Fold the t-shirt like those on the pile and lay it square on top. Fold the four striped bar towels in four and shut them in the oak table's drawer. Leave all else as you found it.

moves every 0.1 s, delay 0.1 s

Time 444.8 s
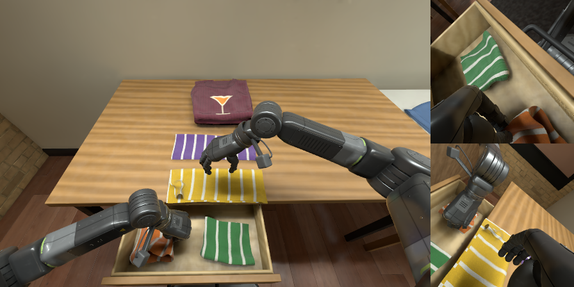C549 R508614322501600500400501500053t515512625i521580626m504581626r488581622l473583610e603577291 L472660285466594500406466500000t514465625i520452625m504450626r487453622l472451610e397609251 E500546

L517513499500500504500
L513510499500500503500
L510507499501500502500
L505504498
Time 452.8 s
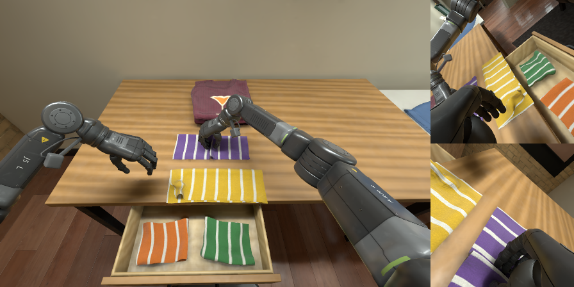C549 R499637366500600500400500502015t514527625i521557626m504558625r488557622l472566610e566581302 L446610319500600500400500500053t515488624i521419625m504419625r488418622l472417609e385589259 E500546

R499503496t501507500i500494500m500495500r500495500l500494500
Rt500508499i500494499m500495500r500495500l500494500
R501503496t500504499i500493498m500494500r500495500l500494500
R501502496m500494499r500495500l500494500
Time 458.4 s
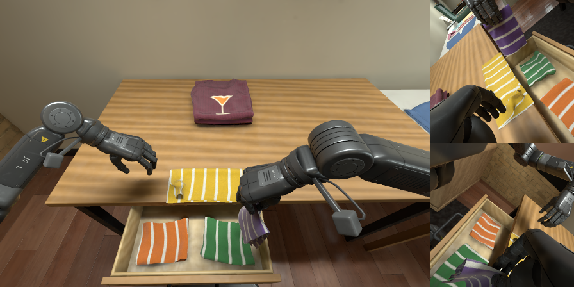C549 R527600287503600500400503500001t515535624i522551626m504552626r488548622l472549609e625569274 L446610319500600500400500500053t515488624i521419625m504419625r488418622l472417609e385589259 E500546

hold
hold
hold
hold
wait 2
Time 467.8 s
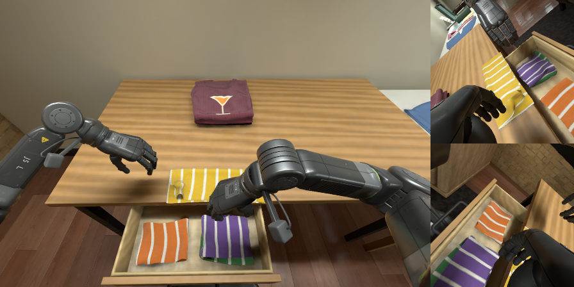C549 R521613289518598500402518500054t515512625i521581625m504581626r488581622l472583609e610584282 L446610319500600500400500500053t515488624i521419625m504419625r488418622l472417609e385589259 E500546

R546488510500500505500
R545490510500500504500
R544492511500500504500
R542495511500500504500
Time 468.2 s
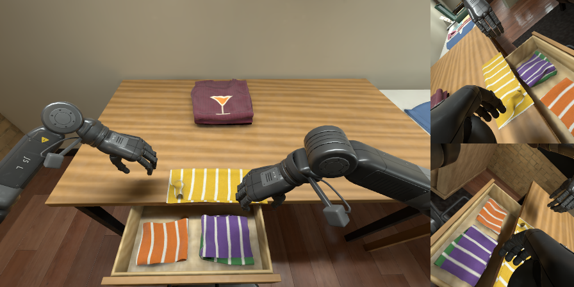C549 R538608294511599501401511500054t515512625i521581625m504581626r488581622l472583609e627576267 L446610319500600500400500500053t515488624i521419625m504419625r488418622l472417609e385589259 E500546

R542496511500500504500
R542497512500500504500
R542498513500500503500
R542498513500500503500
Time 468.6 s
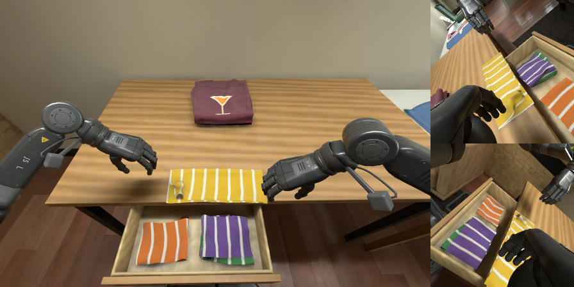C549 R554607299506600501400506500054t515512625i521581625m504581626r488581622l472583609e636568252 L446610319500600500400500500053t515488624i521419625m504419625r488418622l472417609e385589259 E500546

R542498513500500503500
R540499513500500503500
R537500513500500502500
R531501510500500502500
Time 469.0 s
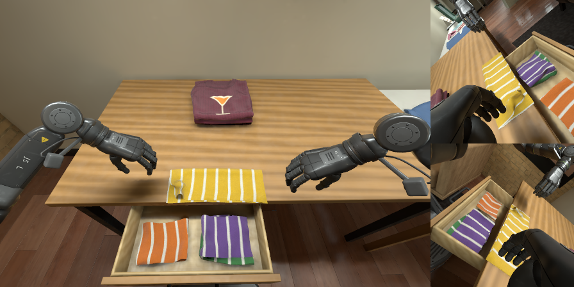C549 R569606305501600500400501500054t515512625i521581625m504581626r488581622l472583609e640562244 L446610319500600500400500500053t515488624i521419625m504419625r488418622l472417609e385589259 E500546

R523501507
R515501503
R507501501
hold
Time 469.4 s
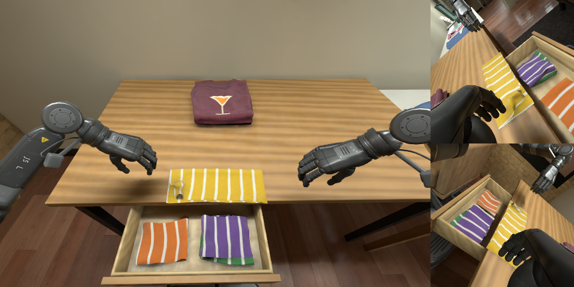C549 R576605307500600500400500500054t515512625i521581625m504581626r488581622l472583609e640561242 L446610319500600500400500500053t515488624i521419625m504419625r488418622l472417609e384589259 E500546

hold
hold
L510501499
L522501500
L535502500
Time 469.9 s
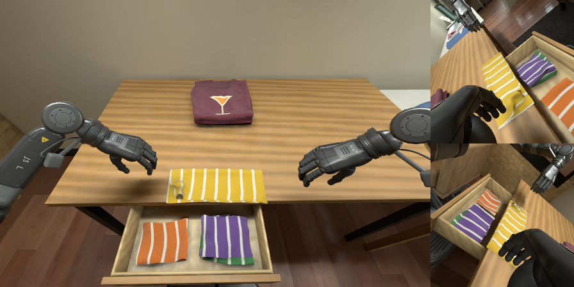C549 R576606307500600500400500500054t515512625i521581625m504581626r488581622l472583609e640561242 L448611319500600500400500500053t515488624i521419625m504419625r488418622l472417609e386590261 E500546

L542504500
L545506500
L545507501
L545508501
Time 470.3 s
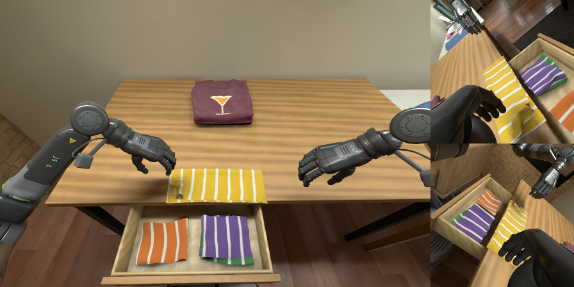C549 R575606307501600500400501500054t515512625i521581625m504581626r488581622l472583609e640561242 L464612320499600500400499500053t515488624i521419625m504419625r488418622l472417609e395595270 E500546

L544510500
L544511500
L543511500
L545512501e536512518
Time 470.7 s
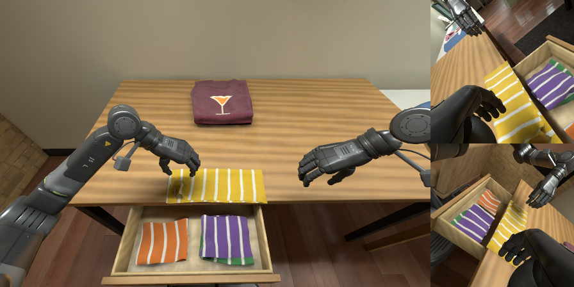C549 R575606307501600500400501500054t515512625i521581625m504581626r488581622l472583609e640561242 L482616321499600500400499500053t515488624i521419625m504419625r488418622l472417609e406599277 E500546

Re497503511 L547514500
L546517500
L543519500
L529522500
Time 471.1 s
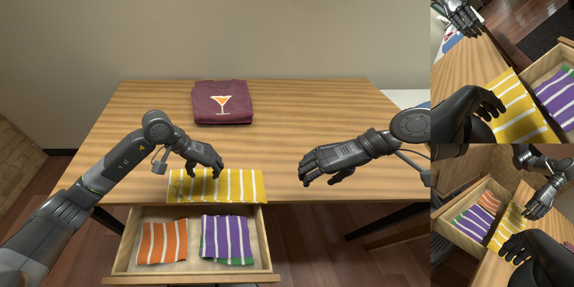C549 R575605307501600500400501500054t515512625i521581625m504581626r488581622l472583609e640560242 L500622321499600499400499500053t515488624i521419625m504419625r488418622l472417609e420604282 E500546

L515524499
L504523499
L502518498
L500511499
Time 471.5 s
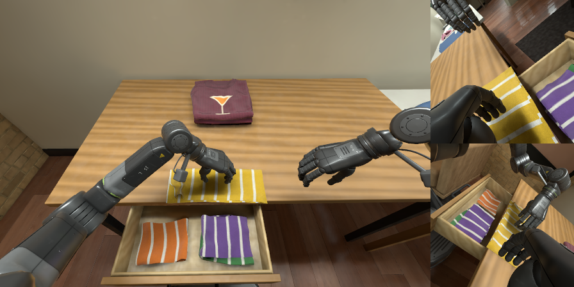C549 R575605307500600500400500500054t515512625i521581625m504581626r488581622l472583609e640560242 L505631322499600500400499500053t515488624i521419625m504419625r488418622l472417609e422607280 E500546

L500505499
hold
hold
L500506499501500499500
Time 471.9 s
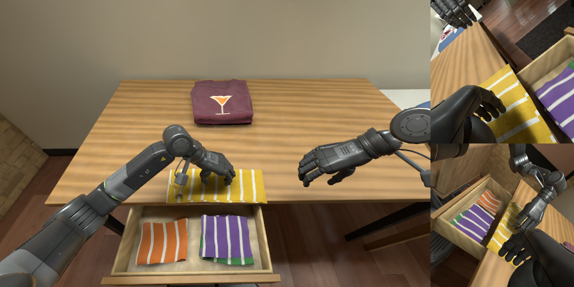C549 R575605307500600500400500500054t515512625i521581625m504581626r488581622l472583609e640560242 L505632322500600500400500500053t515488624i521419625m504419625r488418622l472417609e422607279 E500546

L499512500
L499514500
L500511499
L501507498
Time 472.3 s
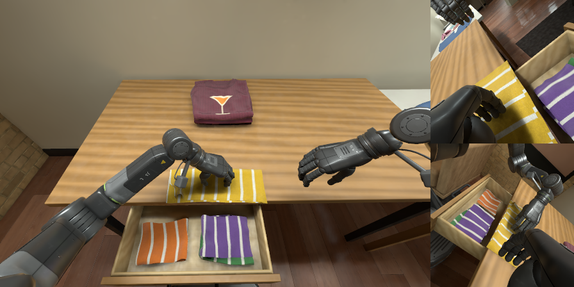C549 R575605307500600500400500500054t515512625i521581625m504581626r488581622l472583609e640560242 L505637322501600501400501500053t515488624i521419625m504419625r488418622l472417609e422609277 E500546

hold
L500501499
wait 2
L502503499t500494500i500505500m500504500r500505500l500505500
L503504499
L503504499i500505500m500504500r500505500l500505500
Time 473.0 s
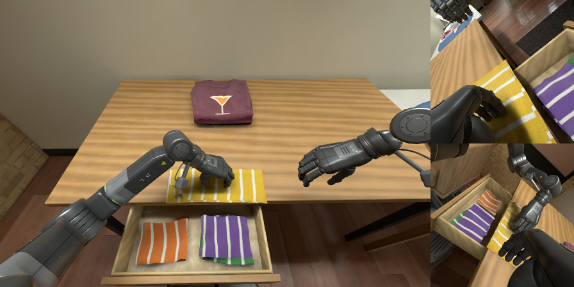C549 R575605307500600500400500500054t515512625i521581625m504581626r488581622l472583609e640560242 L505637322501600501400501500051t515486624i521421625m504421625r488421622l472419609e422609277 E500546

L503504498i500505500m500504500r500505500l500505500
L503504498t500496500i500505500m500504500r500506500l500505500
L503504498t500496500i500505500m500504500l500505500
L503504499t500496500i500505500m500504500r500506500l500505500
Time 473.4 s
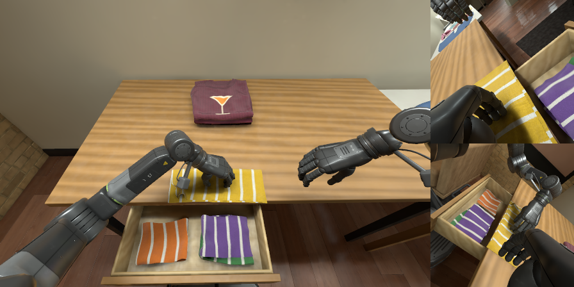C549 R575606307500600500400500500054t515512625i521581625m504581626r488581622l472583609e640560242 L506637322501600501400501500043t515484624i521425625m504426625r488427622l472426609e423609278 E500546

L503504499t500495500i500505500m500504500r500506500l500505500
L503504498i500505500m500504500r500506500l500505500
L503504498t500495500i500505500m500504500r500506500l501505500
L503504498t500495500i500505500m500504500r500506500l501505500
